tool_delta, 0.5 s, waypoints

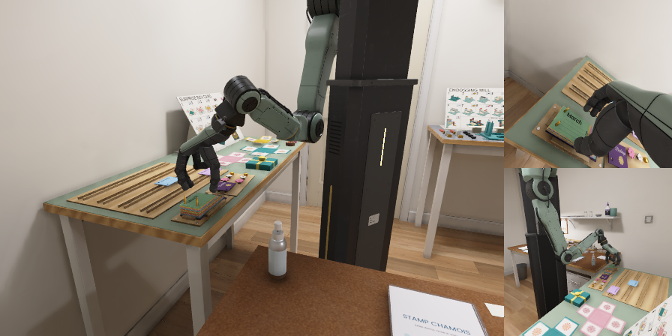R -141 268 719, 1 100 -1, -92 1 39, 59, tips 20 17 149, 31 95 150, 8 95 150, -13 48 78. Base. Camera 342, 0 30 95, 100 1 0

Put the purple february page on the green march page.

R328580490499500499501t500499500m500500500r500500502 B500500500
